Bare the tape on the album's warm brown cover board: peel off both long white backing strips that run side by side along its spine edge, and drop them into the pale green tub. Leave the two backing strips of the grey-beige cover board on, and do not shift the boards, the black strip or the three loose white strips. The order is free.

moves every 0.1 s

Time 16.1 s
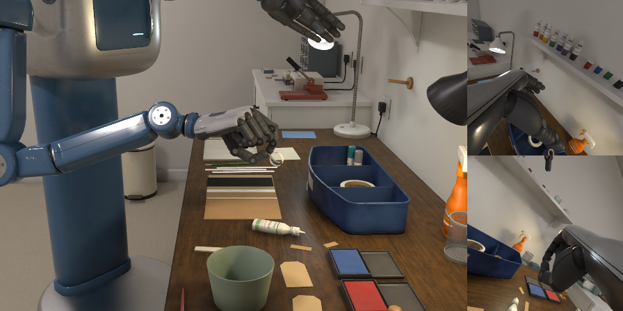C520 R523603532570568480566427483000t524557655i527574656m510564589r486561579l469559572e352610546 L566531591569559458451494413136t521515675i530352677m506351678r482350673l460353646e557449674

R482504446498511496500e488502514
R483504446498511496500
R483504446498510496500
R483503446498510496500
R482504447498511496500
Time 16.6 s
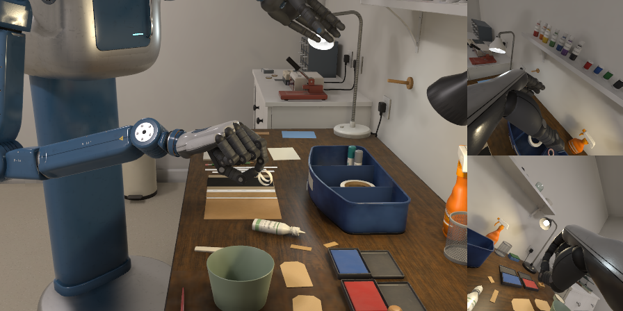C520 R514605505570563467558422475000t524557655i527574656m510564589r486561579l469559572e347611551 L566531591569559458451494413136t521515675i530352677m506351678r482350673l460353646e557449674

R483504448499511496500
R484505449499510496500
R485507450498509497500
R485510453498509498500
R486513457499508498500
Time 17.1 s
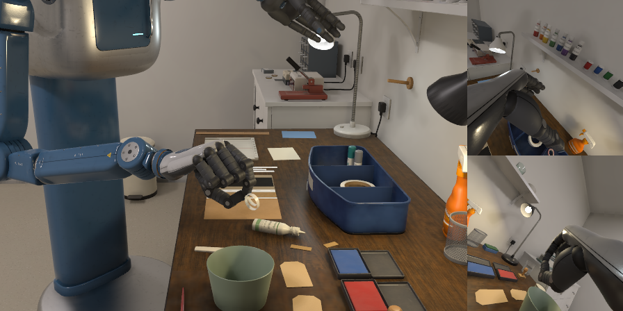C520 R507608479568558455549419468000t524557655i527574656m510564589r486561579l469559572e350612558 L566531591569559458451494413136t521515675i530352677m506351678r482350673l460353646e557449674

R487515461499507498500
R489518464500506499500
R490519468500505500500
R492516474
R493511482500503500500
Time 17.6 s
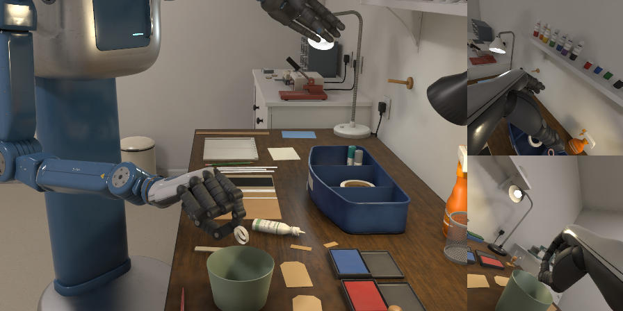C520 R501617461565557449545418465000t524557655i527574656m510564589r486561579l469559572e355613560 L566531591569559458451494413136t521515675i530352677m506351678r482350673l460353646e557449674

R496505490
R498502497
hold
hold
hold
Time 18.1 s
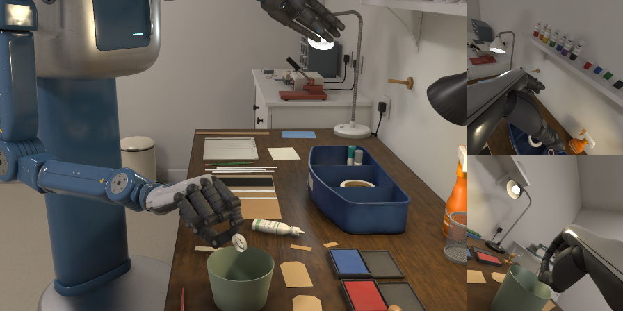C520 R501619458564557448544418464000t524557655i527574656m510564589r486561579l469559572e357613561 L566531591569559458451494413136t521515675i530352677m506351678r482350673l460353646e557449674

hold
hold
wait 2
R499498500t502515492i503486492m500499502r500500501l500500501
R499497500t501505496i501496496m500497505r500497504l501500504
R498496500t500495499i499507499m499500509r500497508l501497509
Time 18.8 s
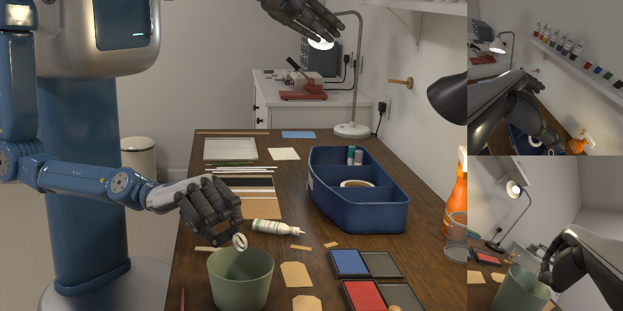C520 R501618458564557448544418464000t524557655i527574656m510563591r486560581l469559573e357613561 L566531591569559458451494413136t521515675i530352677m506351678r482350673l460353646e557449674

R498496500t500491500i498511500m499499509r500497512l501497507
R498495500t500489501i498512501
R499494502t500494501i499506501m500500503r500500506l500500502
R498493509500499501500m500500503l500500502
R496493519500497501500i500499500m500500503l501500502
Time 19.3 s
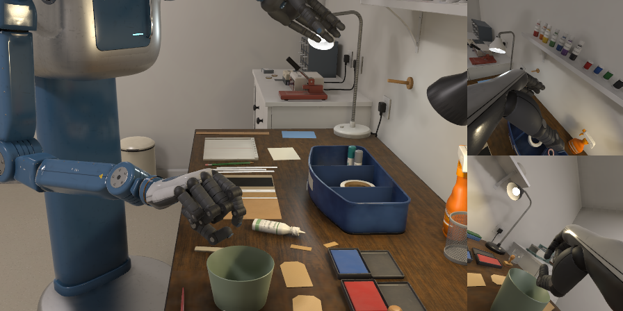C520 R500616461564558449545418464006t524547655i525586657m509562601r486557594l469556582e355613560 L566531591569559458451494413136t521515675i530352677m506351678r482350673l460353646e557449674

R493490530500495501500m500500503l501500502
R491489540501494501500m500500503l501500502e468495490
R490487547502493502500m500500503l500499502e464493486
R490490551502492504500e463491483
R491495553503491506500e465490478
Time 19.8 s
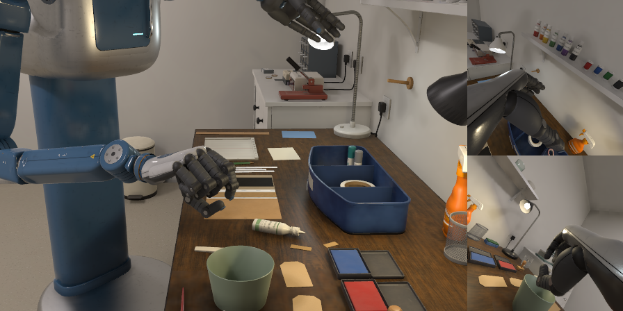C520 R497611483566562457552421468005t524547655i525586657m509561605r486557594l469555584e339610557 L566531591569559458451494413136t521515675i530352677m506351678r482350673l460353646e557449674

R491500554503490508500
R490506553503490509500
R490509552504490511500
R490511552504490512500
R491511552504490512500
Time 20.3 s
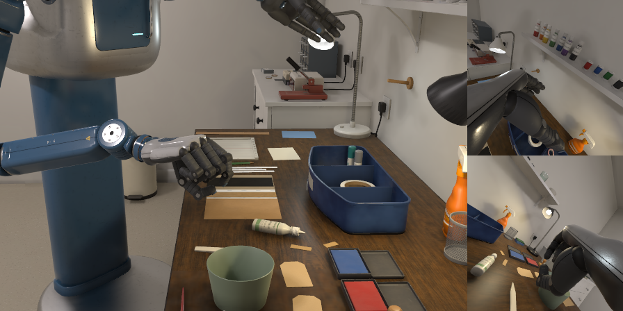C520 R492616511560575471570434473005t524547655i525586656m509561605r486557594l469555584e326605546 L566531591569559458452494413136t521515675i530352677m506351678r482350673l460353646e557449674

R491513552504490512500
R491513552504490512500
R491513552504490512500
R492512552504490512500e507496479
R492513552504490512500e511498481
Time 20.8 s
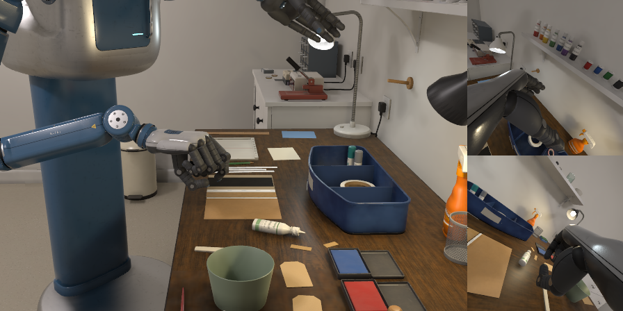C520 R488623538547587484585451482005t524547655i525586656m509561605r486557594l469555584e324602538 L566531591569559458452494413136t521515675i530352677m506351678r482350673l460353646e557449674

R491513552504490512500
R492513552504490513500
R492512552504490513500
R493512552504490512500
R492515551504491512500
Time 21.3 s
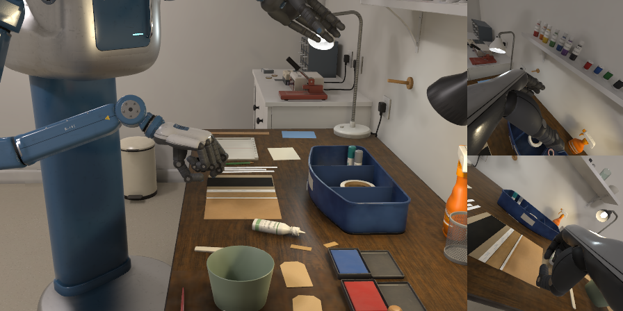C520 R483630564530595495595470494005t524547655i525586656m509561605r486557594l469555584e331604536 L566531591569559458452494413136t521515675i530352677m506351678r482350673l460353646e557449674

R494518546504493513500
R496521539503494514500
R498525530502496513500
R499527522501498513500e526507508
R499524515501499511500
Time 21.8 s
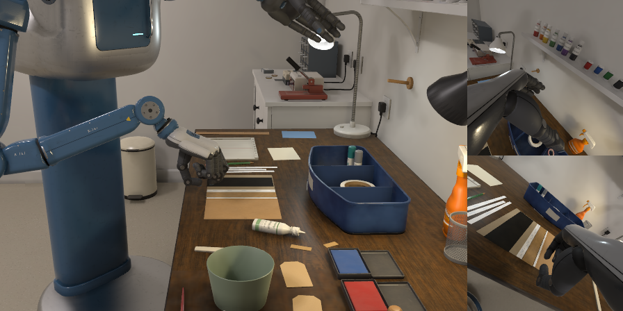C520 R480643581508600499600492500005t524547655i525586656m509561605r486557594l469555584e343609543 L566531591569559458452494413136t521515675i530352677m506351678r482350673l460353646e557449674

R500518511501500509500
R499510506
R499504503500500502500
hold
hold
hold
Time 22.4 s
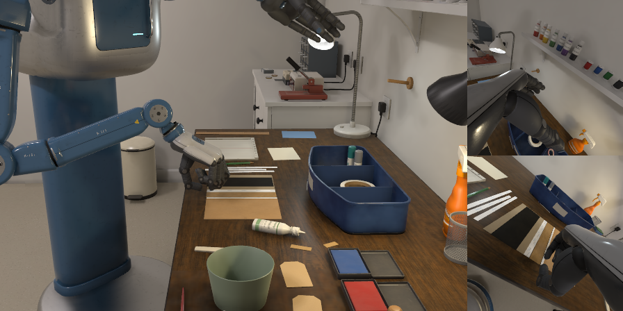C520 R480647584501600500600499500005t524547655i525586656m509561605r486557594l469555584e347610545 L566531591569559458451494413136t521515675i530352677m506351678r482350673l460353646e557449674

R504506497
R509512494
R510514493
R507511494
R502507496
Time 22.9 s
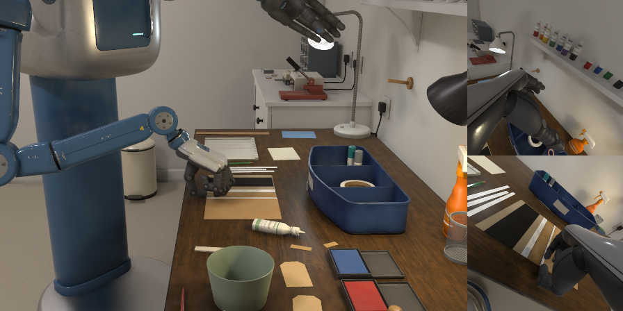C520 R484652581501600500600499500005t524547655i525586656m509561605r486557594l469555584e350610544 L566531591569559458452494413136t521515675i530352677m506351678r482350673l460353646e557449674

R500503499
R499501500
R501501500i500500501
R502501500t500501500
R502500500
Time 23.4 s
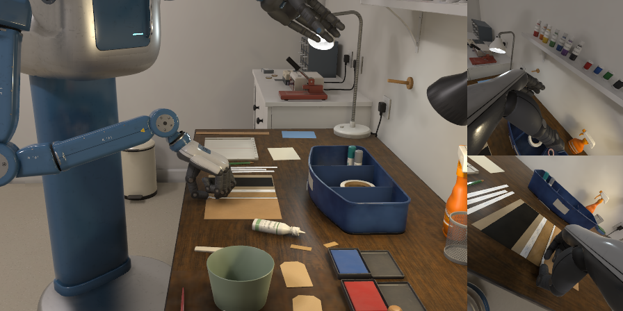C520 R485653581502600500600498500004t524548654i526584656m509561605r486557594l469555584e350610544 L566531591569559458451494413136t521515675i530352677m506351678r482350673l460353646e557449674

R500498500i499502501
R498495501
R496495502499500498500i499502501
R495498503500500495500
R495503503i500499500
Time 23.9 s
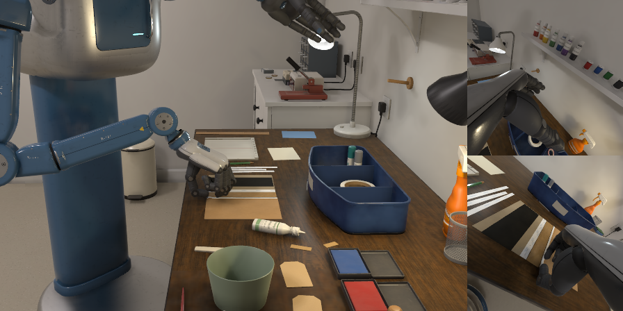C520 R485652582504600500600496500004t524548655i525586657m509562605r486557594l469555584e349610544 L566531591569559458451494413136t521515675i530352677m506351678r482350673l460353646e557449674

R497505502500500498500
hold
hold
Rt500499500
Ri500501500
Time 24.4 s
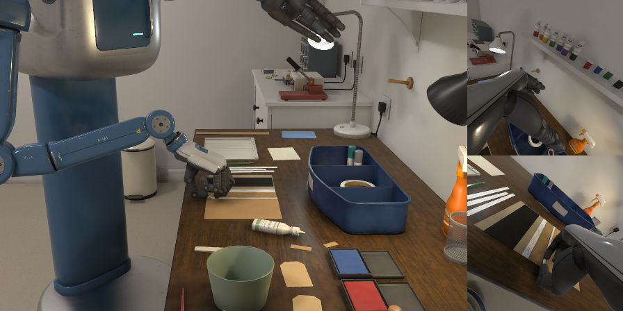C520 R484653582506600500600494500004t524548654i525585656m509562605r486557594l469555584e347610545 L566531591569559458451494413136t521515675i530352677m506351678r482350673l460353646e557449674

Rt500499501
Rt500503501i500497501
R499500500t500504501i500496501
Ri500495500
Rt500504500i501494500
hold
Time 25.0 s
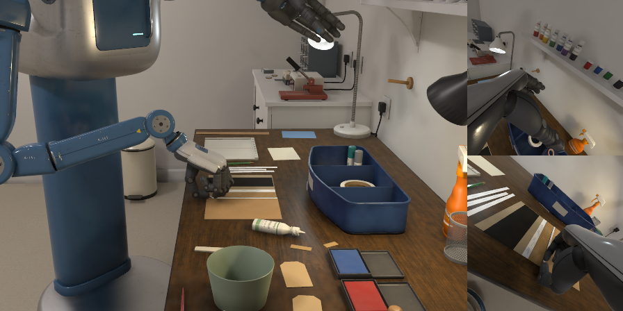C520 R484653582506600500600494500000t524553655i526580657m509562605r486557594l469555584e347610545 L566531591569559458451494413136t521515675i530352677m506351678r482350673l460353646e557449674

Rt500503500i501495500
Rt500503500i500495500
Rt500503500i500495500
Rt500504500i500495499
R499501499t500504500i501495499
Rt500504500i500499500
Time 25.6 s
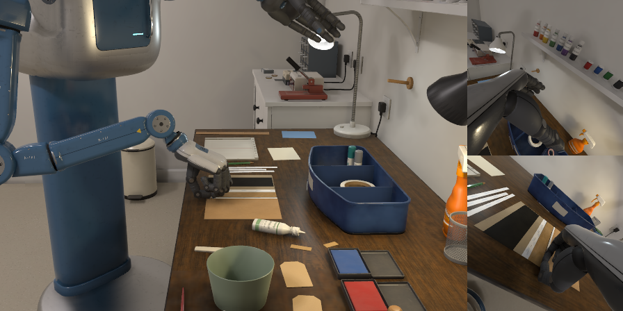C520 R485653582506600500600494500000t524557655i527575657m509561605r486557594l469555584e347610545 L566531591569559458451494413136t521515675i530352677m506351678r482350673l460353646e557449674

Rt500501499i500499499
Rt501507496i501493496m500500498r500500498l501500498
Rt502513493i503486493m500499495r500500496l501501496
Rt503517491i504483490r500500496
Rm500500495r500500496l501501496
Rm500500495r500500496l501501497
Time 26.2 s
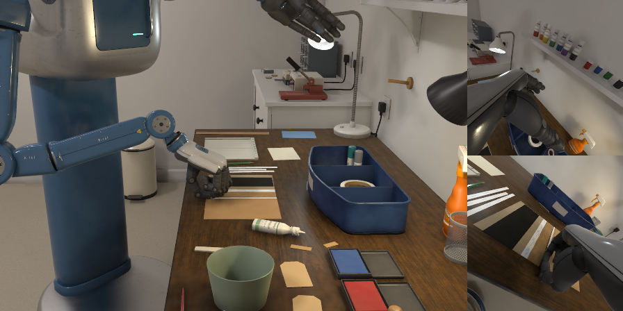C520 R485653582506600500600494500000t522558654i526574657m509561600r486557590l470556580e347610545 L566531591569559458451494413136t521515675i530352677m506351678r482350673l460353646e557449674

R499501500m500500496r500500496l501501497
R500501500m500500496r500501496l500501497
Rm500500496r500501496l500501497
R500501499m500500496r499501496l500501497
R500501499m500501496r499501496l500501497
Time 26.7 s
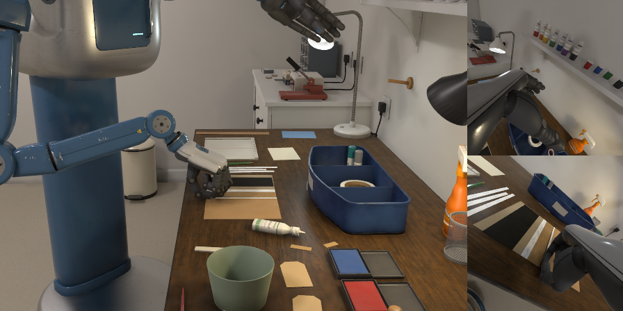C520 R485653582506600500600494500000t522558654i527574657m509561593r486558583l470558575e348610545 L566531591569559458451494413136t521515675i530352677m506351678r482350673l460353646e557449674

R501501499
Rm500502498r500502498l500501498
Rm500502499
R500501500r500502499
hold
Rr499501499
R499500500
R499498499
